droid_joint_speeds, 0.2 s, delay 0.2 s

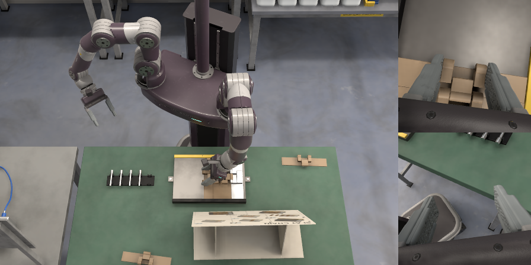R joints 65 -7 86 75 -138 -68 -157, 269 -307 116, 37 67 -64, 88 -48 0, 77. L joints 28 28 41 123 106 34 -23, 298 179 34, 23 -49 -84, -91 -42 0, 57. Torso joints 757. Base. Camera 1042 544 1775, -45 -24 -86, -43 90 -2

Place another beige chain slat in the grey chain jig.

[0.00, 0.01, 0.00, -0.01, 0.00, 0.00, 0.00, 0.18, -0.05, -0.02, -0.02, 0.02, 0.02, -0.02, 0.04, 0.18, 0.000, 0.000, 0.000, 0.00]
